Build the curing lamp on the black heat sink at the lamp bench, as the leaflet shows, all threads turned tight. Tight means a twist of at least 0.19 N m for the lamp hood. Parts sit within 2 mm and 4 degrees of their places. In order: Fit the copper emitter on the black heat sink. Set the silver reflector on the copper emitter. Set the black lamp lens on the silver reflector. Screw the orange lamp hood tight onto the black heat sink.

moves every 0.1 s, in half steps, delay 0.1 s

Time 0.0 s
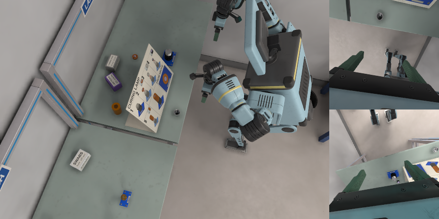C566 R573796499499600501469501405110e619773551 L555812414500600501530499595110e596768350

hold
R500496500e492506501 L500496500
R502484500e480510501 L502484500e506482501
R502468500e484494500 L502468500e510464503
R502456500500500502500e497470496 L502456500500500502500e511454505
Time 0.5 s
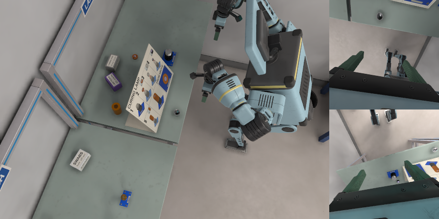C566 R573793499499600501469501405110e617775551 L555810414500600501531499595110e596766350

R502446500e505456491 L502448500e511452507
R502448500e507454491 L500448500e509454507
R500456500e507458493 L500456500e507456505
R500460500e505460495 L500462500e506458503
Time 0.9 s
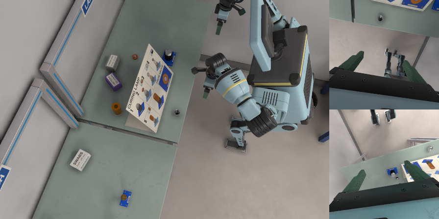C566 R574782499499600501469500405110e617766550 L555798413499600501531500595110e599756351

R500460500e505460495 L500460500e506458503
R500462498e505460495 L500460500e506456501
R500462498e505460495 L500460500e506454501
R500460500e505458495 L500460500e506454503
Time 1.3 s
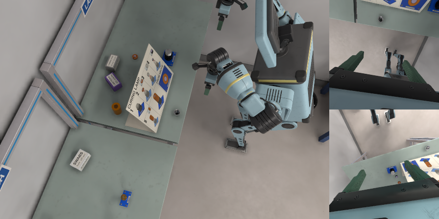C566 R574773499499600501469501405110e619757549 L555789413499600501530499595110e600746352

R500460500e505460495 L500462500e506454503
R498468500e506464497 L498468502e505454503
R496480503e504468501 L496480503e501458504
R494496503500500498500 L496496501500500498500
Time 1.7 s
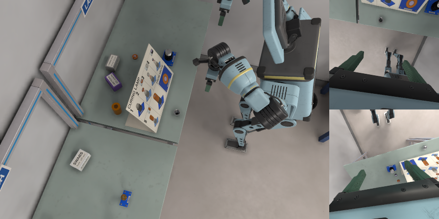C566 R573765499499600501469501405110e620748548 L555782414499600501531500595110e601736353

R496504501
R498504500
hold
hold
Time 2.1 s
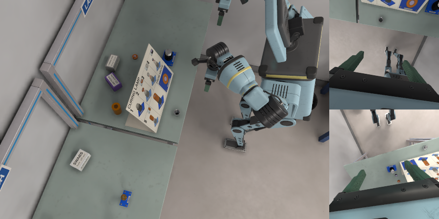C566 R572765499500600501469501405110e619747548 L554782414500600501531500595110e601734353

hold
B506502505
B516507514
B528513525
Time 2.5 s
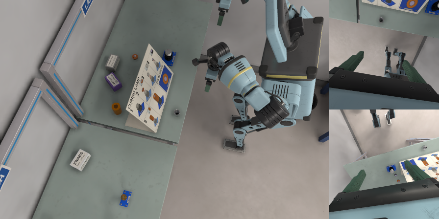C566 R572765498499600501470501405110e618747548 L554781412499600501530500596110e600733353

B539518534
L490504497 B547522541
B553525546
B555526549
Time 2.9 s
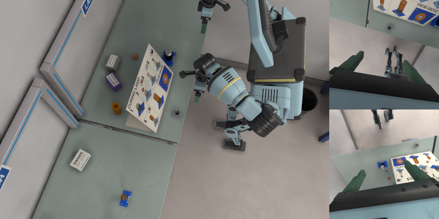C566 R546765484499600501480501402110e592747540 L538782397500600501519500598110e593733344

B555526549
B552525546
B546522541
B538518534
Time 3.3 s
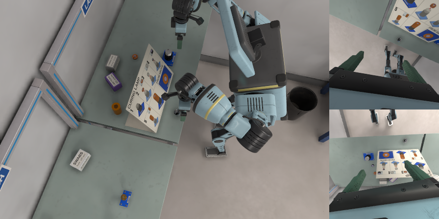C566 R516765461500600501495501400110e553747523 L521782374500600501504499600110e583733330

B528513526
B517507515
hold
hold
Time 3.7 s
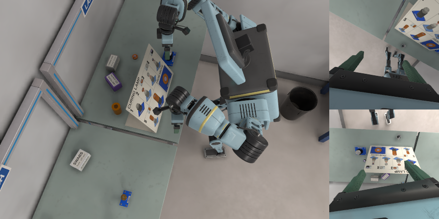C566 R503765449500600501502501400110e532747511 L514782363500600501498499600110e578733321

hold
hold
hold
hold
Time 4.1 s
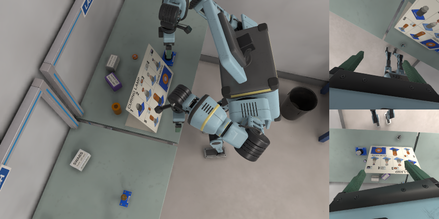C566 R505765450499600501502501400110e533747512 L515782364499600500498500600110e579733321

hold
hold
R495514507500504500460e504498511
R487532514500510500460e508498524
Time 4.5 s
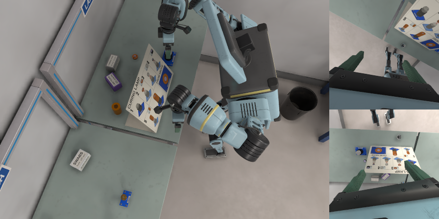C566 R504765450499600501501501400110e533747512 L515782364500600500498500600110e578733321

R477554526498518500461e501514539
R468574539498524500500e491530547
R463586544500528500500
R461588545500530500500
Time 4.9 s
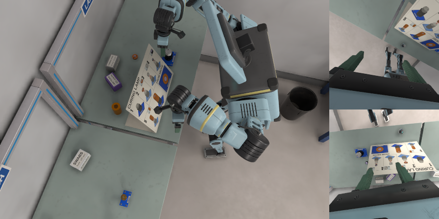C566 R498779457499600500486500401064e533750519 L515782364499600501498499600110e578734321

R456588548500530500500
R453580552500530500500
R447566561500532500500e501530537 L500500500
R439552570500532500500
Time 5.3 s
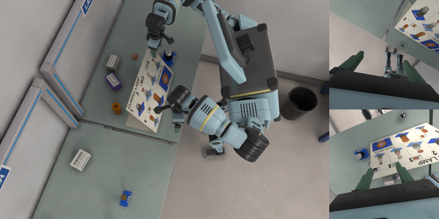C566 R489798468500600501464500407064e530760529 L515782364500600501498499600110e578733321

R434532577500532500500
R430520578500532500500
R430522578500532502500
R434536575500532500500
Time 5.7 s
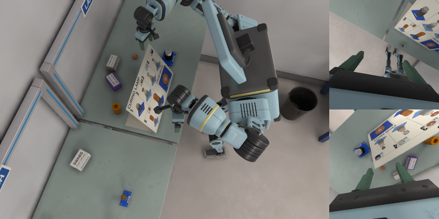C566 R474804486500600500442500419064e530765535 L515782364499600501498499600110e578734321

R442556566500532500500
R450574555502532500500
R461590545502532500500e492536509
R467596534500530502500e492540509
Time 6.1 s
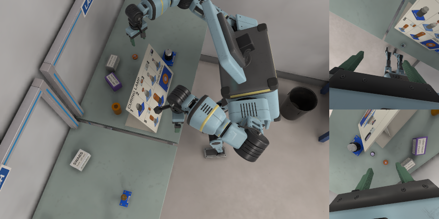C566 R462818500501600500424501435064e529772537 L515782364500600500498499600110e578734321

R471598531500530502500e490550508
R471600531500530500500
R473602533500528500500
R471600531500526500500
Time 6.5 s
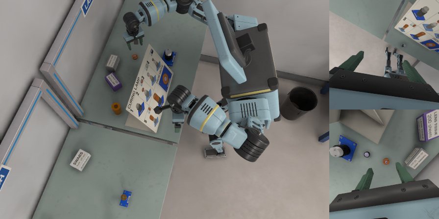C566 R457837506501600500412501452064e526783538 L515782364500600500498499600110e578733321

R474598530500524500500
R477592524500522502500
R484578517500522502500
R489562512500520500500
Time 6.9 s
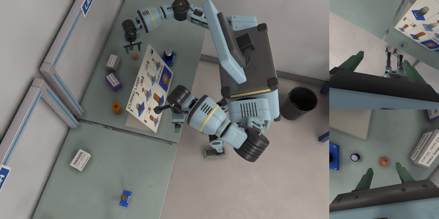C566 R451859513500600500405500469064e524794535 L515782364500600500498500600110e578733321

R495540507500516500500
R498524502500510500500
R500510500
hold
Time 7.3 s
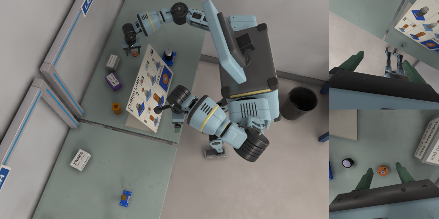C566 R449869515501600500402501481064e523799533 L515782364499600500498499600110e578733321

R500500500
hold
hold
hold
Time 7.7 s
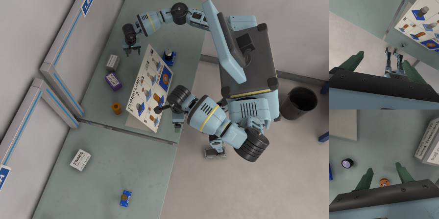C566 R449869514500600500402500481064e523800533 L515782364500600500498499600110e578733321

R501496516
R499490535
R500484561
R501484578
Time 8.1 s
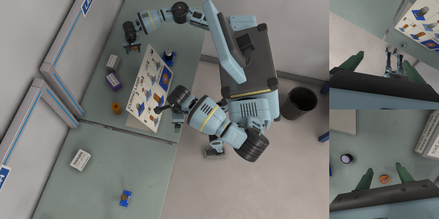C566 R449868520500600500402500481064e523799534 L515782364500600501498499600110e578733321

R501494576
R501508557500500502500
R502516533
R500518512
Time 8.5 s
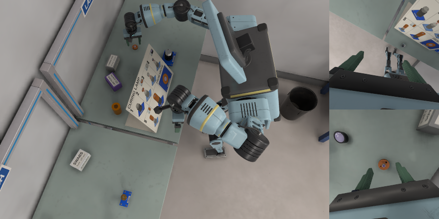C566 R450868534500600500402500481064e526800539 L515782364500600501498499600110e578733321

R500512502
hold
hold
hold
R502510500
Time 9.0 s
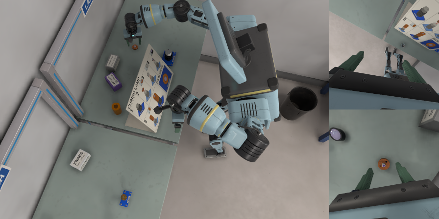C566 R450870535500600500402500481064e526801539 L515782364500600501498499600110e578733321

R502520500
R502530500
R500532500
R500526500
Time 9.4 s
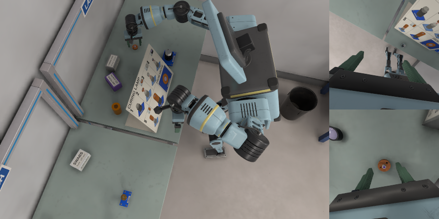C566 R451873535500600500402500481064e526803539 L515782364500600501498499600110e578733321

R500518500
hold
hold
hold
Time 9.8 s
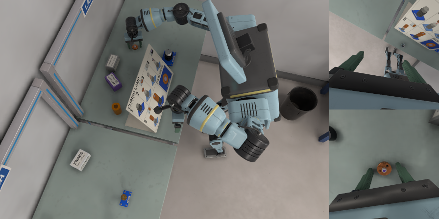C566 R450878535500600500402500481064e526805538 L515782364500600500498499600110e578733321

R500500500500500500468
hold
hold
hold
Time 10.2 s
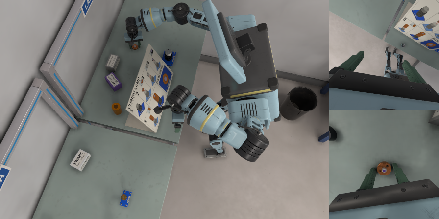C566 R450878535500600500402500481041e526805538 L515782364500600500498499600110e578733321

hold
hold
R500500500500500500493
R500500500500500500504
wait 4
R500490500500510498500
R502476500500520498500
R507456497500536500500
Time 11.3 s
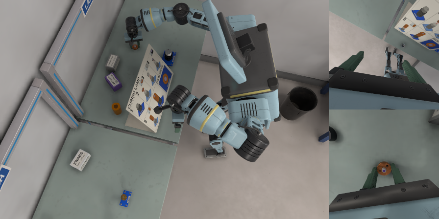C566 R451877535500600500401500484038e525805538 L515782364500600500498500600110e578733321

R515440495500550500500e516454532
R529426489500558500500
R542422486500562498500
R553426482500564498500
